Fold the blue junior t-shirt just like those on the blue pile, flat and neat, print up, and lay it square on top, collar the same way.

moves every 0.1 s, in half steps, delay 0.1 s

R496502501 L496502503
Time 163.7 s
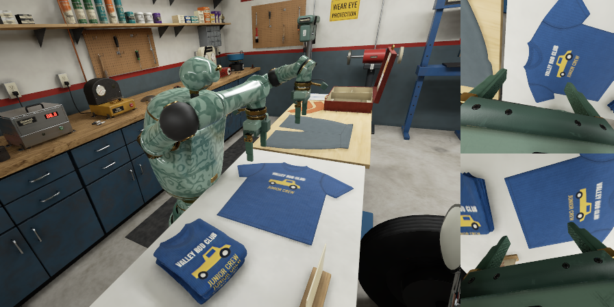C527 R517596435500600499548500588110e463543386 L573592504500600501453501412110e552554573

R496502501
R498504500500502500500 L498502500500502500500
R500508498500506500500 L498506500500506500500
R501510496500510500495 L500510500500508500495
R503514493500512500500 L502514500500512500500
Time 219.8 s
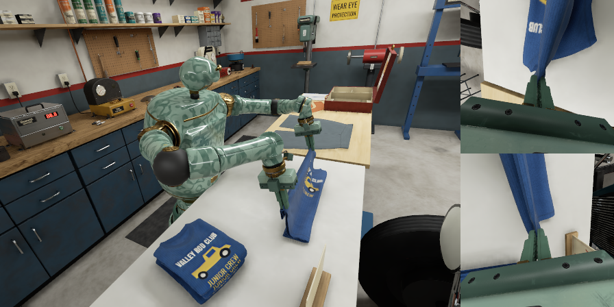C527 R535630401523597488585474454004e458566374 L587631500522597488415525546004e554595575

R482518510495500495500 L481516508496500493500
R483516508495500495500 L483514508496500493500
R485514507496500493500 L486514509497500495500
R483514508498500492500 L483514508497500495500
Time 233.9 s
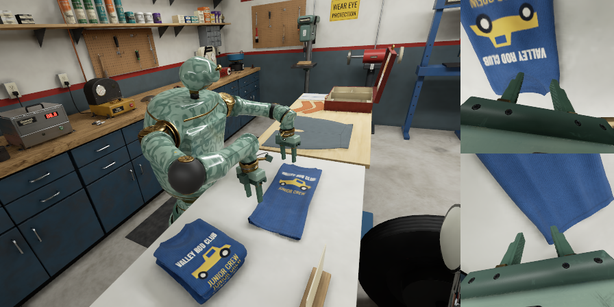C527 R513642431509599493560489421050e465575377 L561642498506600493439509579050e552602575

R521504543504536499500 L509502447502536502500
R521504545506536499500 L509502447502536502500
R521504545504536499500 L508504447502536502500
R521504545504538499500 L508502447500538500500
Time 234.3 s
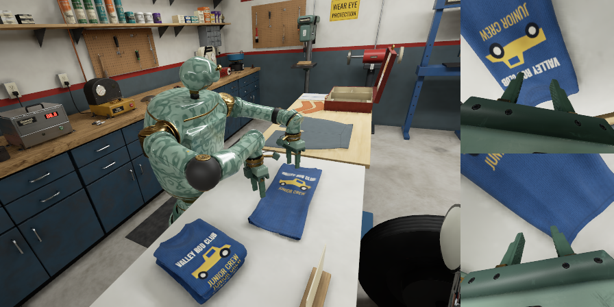C527 R518642440508599494537491408050e474578384 L563643487502600495463506593050e555604562

R523504544504538499500 L509502447500538500500
R521504545504536499500 L509502447502536502500
R521504543504534499500 L508502447502536502500
R521504543504534499500 L508502449502536500500
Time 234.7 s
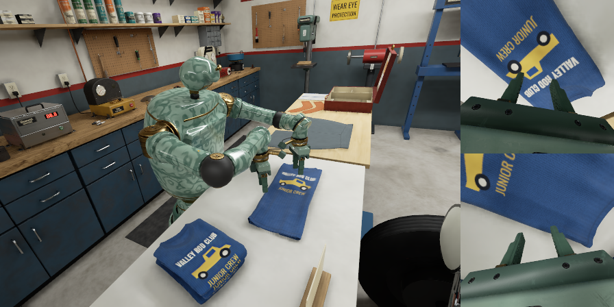C527 R524643449506600494509494401050e483581391 L566644475499600496490503599050e555606548

R521504541504534499500 L506502452502532500500
R518502539504532497500 L507500454500532502500
R516504536504530497500 L506500458500530502500e479512429
R515504534504528499500 L506500462500528500500
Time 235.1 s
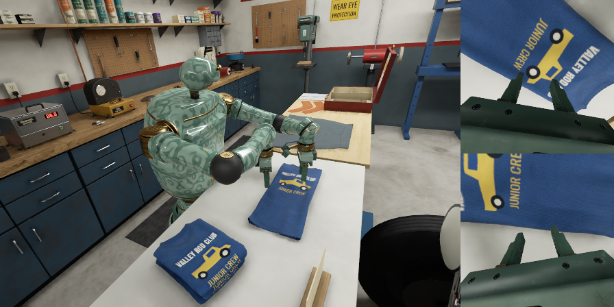C527 R529643458505600496484496401050e488585399 L568644464497600499517502599050e554606535

R514502530502526500500 L503502465502524500500
R514502528502522500500 L502500469502522500500
R511502524502520500500 L503498473500520498500
R508502521502518500500 L501498477500518498500
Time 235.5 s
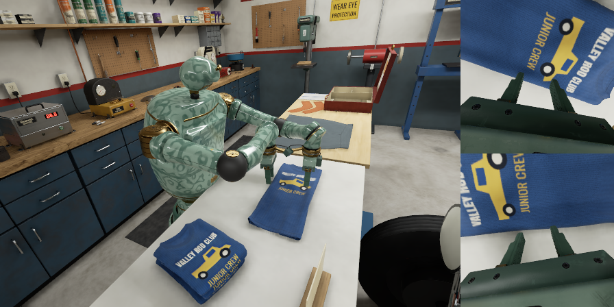C527 R533644464505600496464498407050e492587405 L569645455495600502536500593050e551606524

R506502517502514500500 L501498484500514500500
R505502513502510500500 L498498488500510500500
R502502510502506500500 L497498495500506500500
R500502508500504498500 L497498496
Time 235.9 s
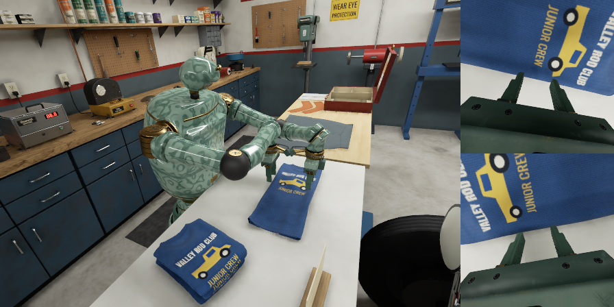C527 R535644468504600497454500411050e494588409 L570645451495600503546500589050e548605518

hold
R498500502500500500500 L495498503498500498500
R498500500
hold
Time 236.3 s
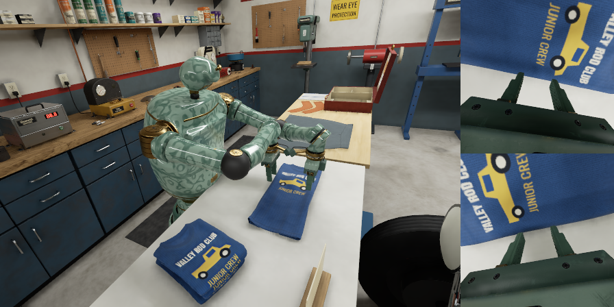C527 R535644469505600497452500412050e494588409 L570645450495600503547500588050e548605517

L497498505500500500500
R496502501 L497500505
R496506501 L495502503
R496510501 L495506503
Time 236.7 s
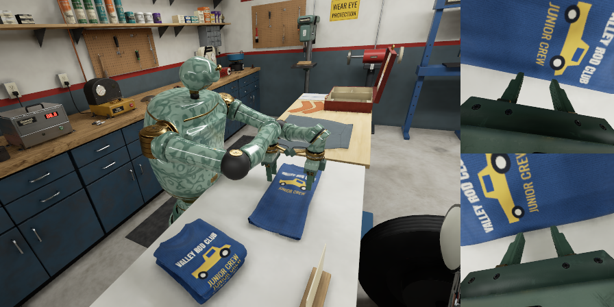C527 R535644469505600497453500412050e494588409 L571645450495600502548500588050e548605517

R498512500 L495508503
R498516500 L495512505
R496520501 L495516505
R496522501 L497520505
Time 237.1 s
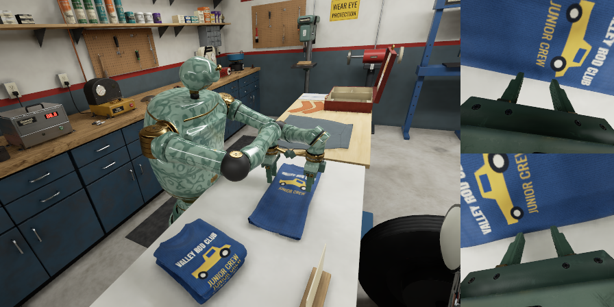C527 R535647468504600497453500412050e494590409 L570648450495600503548500588050e547607517

R498524500 L495522503
R498524500 L495522503
R498522500 L497520505
R498522500 L495518505
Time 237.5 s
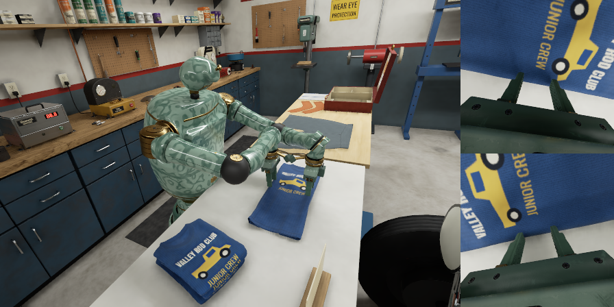C527 R535652468504600497453500412050e493593409 L571653450495600503548500588050e546610517

R496522501 L495518505
R496518501 L495514503
R498514500 L495510503
R498510500 L495508503
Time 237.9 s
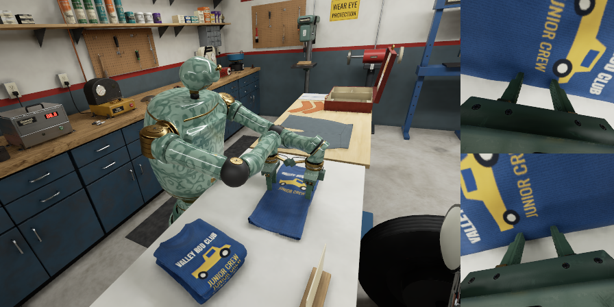C527 R535656468504600497453500412050e493595410 L571657450495600502548500588050e545612517

R498506500 L495504505
L495502505
hold
hold
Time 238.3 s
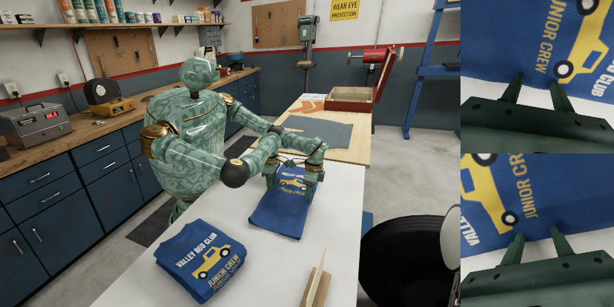C527 R535657468505600497453500412050e493596410 L571658450495600502548500588050e545613517

hold
R496504501
R496504501500500500497 L495502503500500500497
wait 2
L495500505500500500497
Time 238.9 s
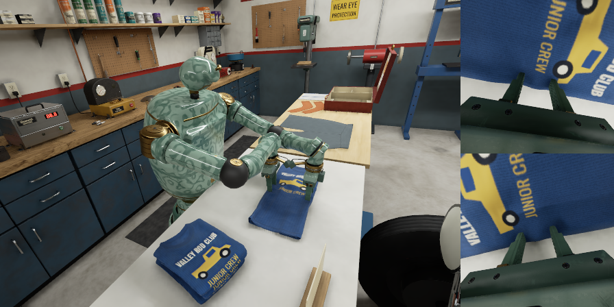C527 R535657468505600498453500412047e493596410 L570658450495600503548500588047e545613517

hold
hold
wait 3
L495500503500500500503
hold
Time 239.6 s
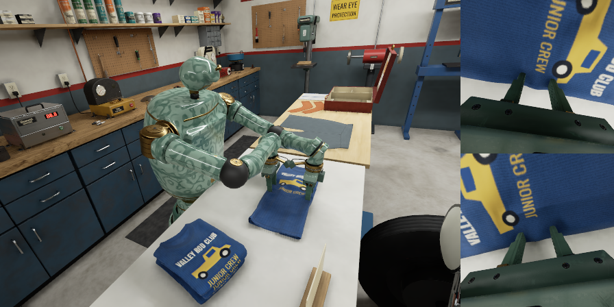C527 R535657468505600498453500412047e493596409 L570658450496600503548500588044e545613517

L495500505500498500497
hold
hold
hold
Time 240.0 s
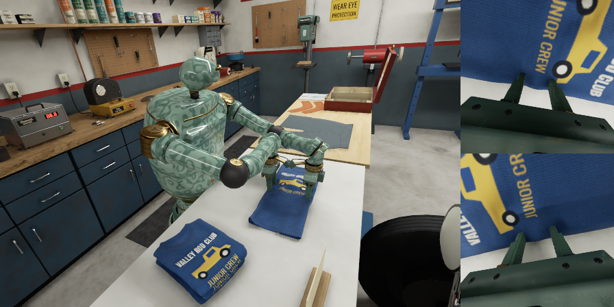C527 R535657468505600498453500412047e493596409 L570658450496600503547500588044e545613517

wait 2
L495500503500500500503
hold
L495500503500500500497
hold
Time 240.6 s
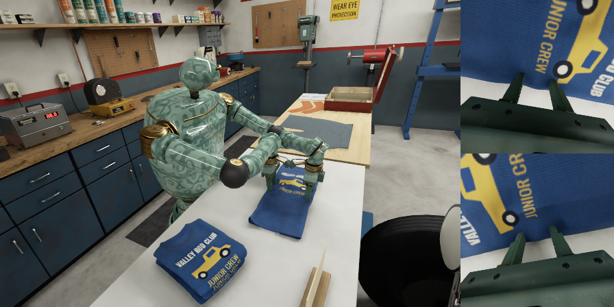C527 R535657468505600498453500412047e493596410 L570658450496600503547500588047e545613517

hold
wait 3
L495500505500500500503
hold
L497500505500500500497
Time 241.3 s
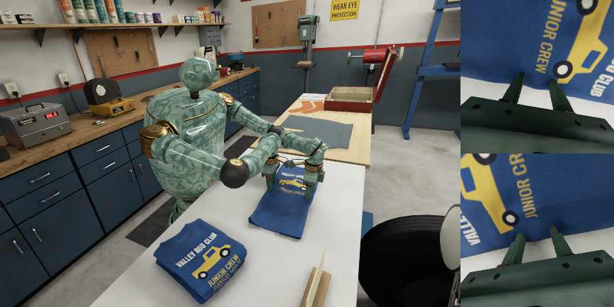C527 R535657468505600498453500412047e493596410 L570658450496600503548499588047e545613517

hold
L495500503
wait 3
L495500505498500500503
hold
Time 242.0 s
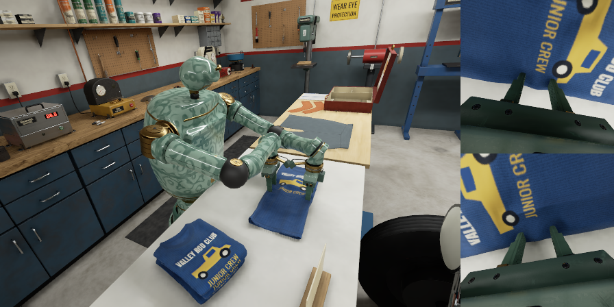C527 R535657468505600498453500412047e493596410 L571658450496600503548499588044e545612517

hold
L495500503500500500497
hold
hold
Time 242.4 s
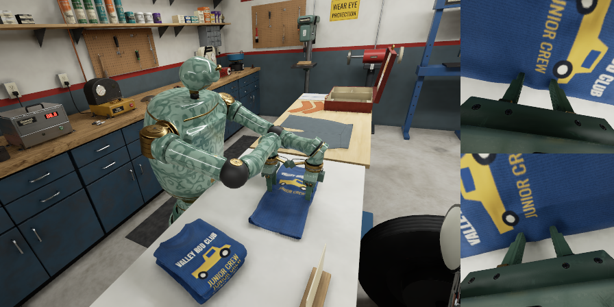C527 R535657468505600498453500412047e493596409 L571658450496600502548500588044e545613517

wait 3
L495500503500500500503
hold
hold
L495500503500500500497
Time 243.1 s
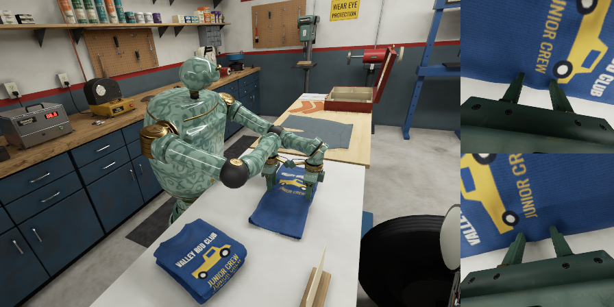C527 R535657468505600498453500412047e493596409 L571658450496600503548500588047e545613517

hold
hold
hold
hold
R498504500500500500496 L495500505500498500497
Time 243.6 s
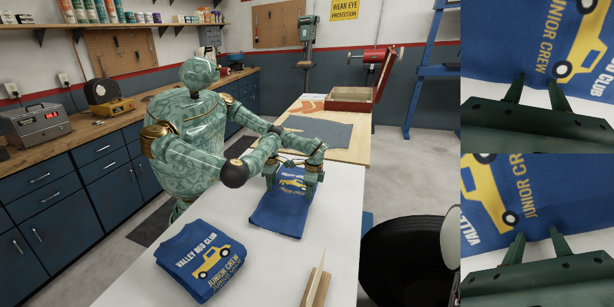C527 R535657468505600498453500412047e493596410 L571658450496600503548500588044e545613517

L495500505500498500496
hold
L495500503500500502503
R498504500500500500497 L495500503500500502497
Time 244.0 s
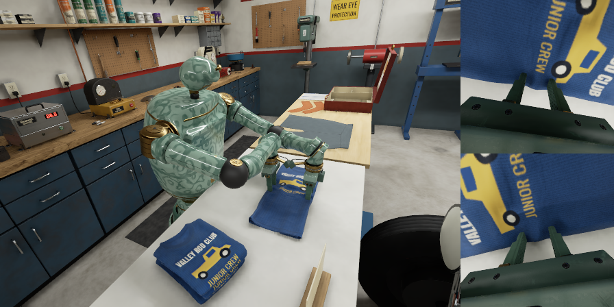C527 R535658468505600498453500412043e493597409 L571658450496600503547500588042e545613517

L495500503500500500496
R498502500498500500497
hold
hold
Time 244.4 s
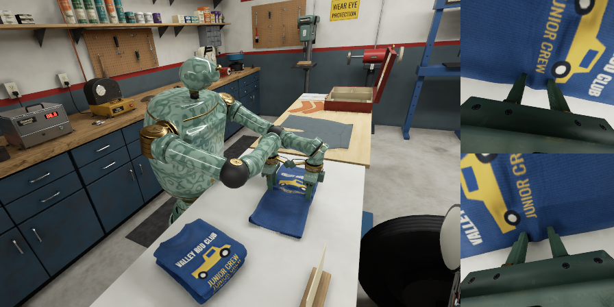C527 R535657468504600497453500412038e493596410 L570658450495600503547500588039e545612517

R496504501500500500497 L495500505498500500497
hold
R498504502 L496500503500500500500
hold
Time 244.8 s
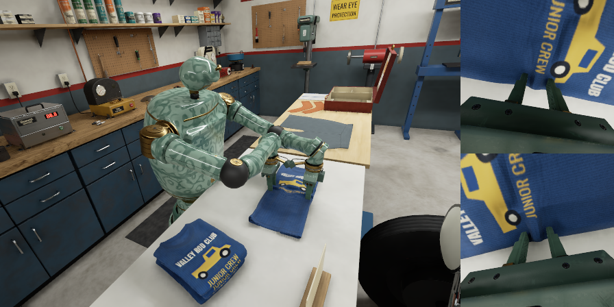C527 R535658468504600497453500412035e493596410 L570658450495600502548500588036e545613517

hold
L495500505
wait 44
R498504500500500500497 L495500505500500500496
R498504500500500500496
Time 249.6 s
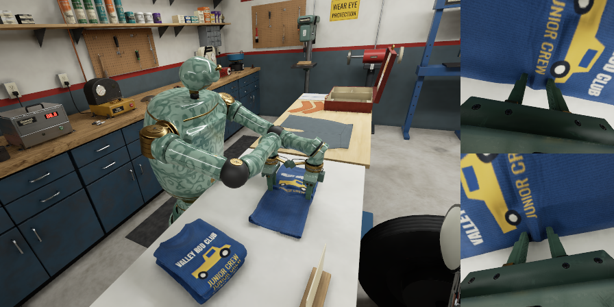C527 R535658468504600497453500412035e493596410 L571658450495600503548500588036e545613517

L495502503
hold
hold
R496504501500500500497 L495500505500500500497
R496504501500500500508
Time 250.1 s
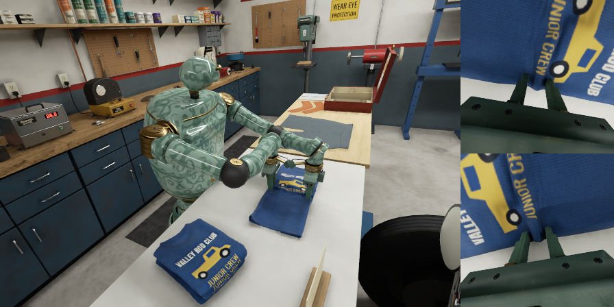C527 R535658468504600497453500412031e493596410 L571658450496600503548500588032e545613517

hold
hold
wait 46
R498504500500500500497 L495502503500500500496
hold
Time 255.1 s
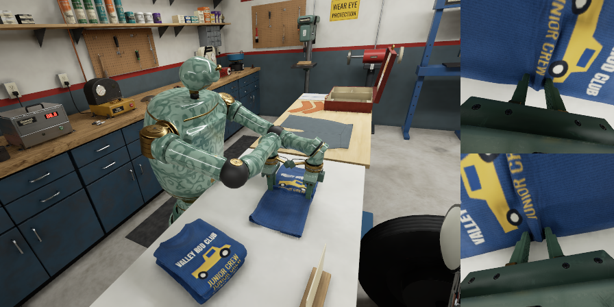C527 R535658468505600498453500412029e493596410 L571658450496600503548500588029e545613517

hold
R498504500500500500497
hold
hold
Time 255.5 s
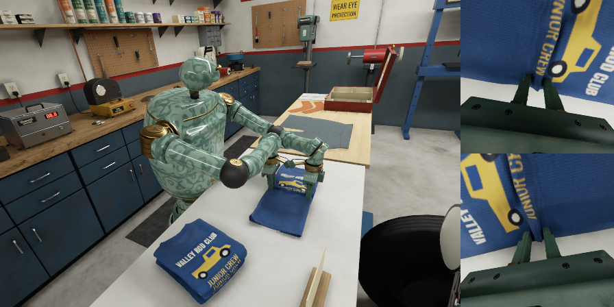C527 R535658468505600498453500412024e493597410 L570658450496600503548500588026e545613517

R496504501498500500497 L495500503500498500496
hold
hold
hold
R498504500500500500497 L495502505498500500497
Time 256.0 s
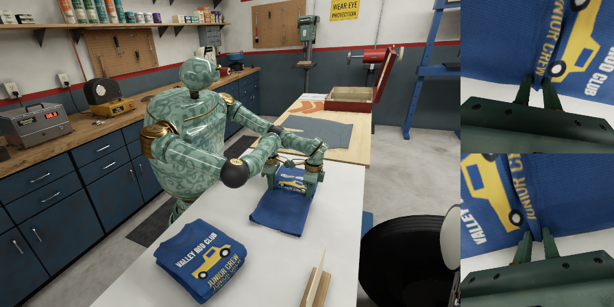C527 R535658468504600497452500412021e493596410 L570658450496600503547499588022e545613517

L495502505498500502497
L496502503500500502497
hold
hold
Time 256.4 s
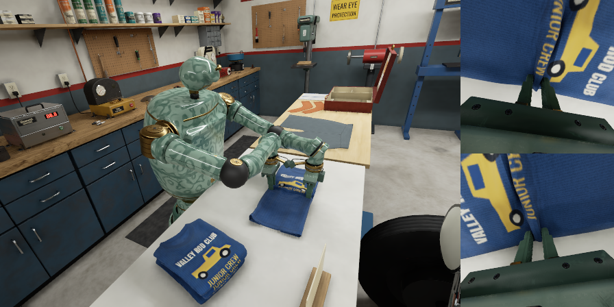C527 R535658468505600497452500412018e493596410 L571658450495600503548500588017e545613517

hold
R498504500500500500497 L495502505500500500497
L495502503500500500496
hold
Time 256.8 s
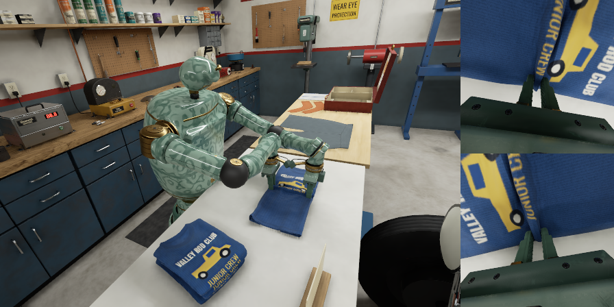C527 R535658468505600497452500412016e493596410 L571658450495600503548500588015e545612517

hold
R498504500500500500496 L495502505500500500497
hold
R498504500500500500497
